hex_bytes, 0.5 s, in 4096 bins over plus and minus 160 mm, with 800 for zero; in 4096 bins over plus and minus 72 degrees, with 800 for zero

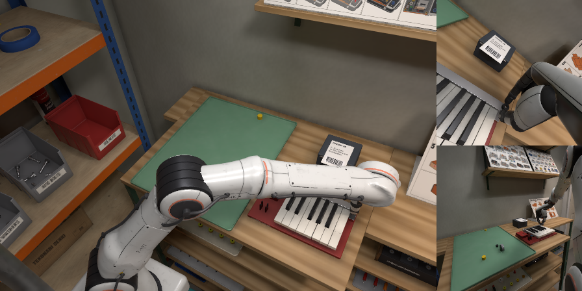R 341 855 555, 0 100 -2, 53 2 85, 7, tips 23 46 177, 22 85 179, 9 64 99, -14 58 88, -31 58 79. Base. Camera 1801, -6 71 70, 100 9 0

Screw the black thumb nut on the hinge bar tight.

7FE805804800800800FFF7508977F88AF7757F7800800800800800800800800800800800800
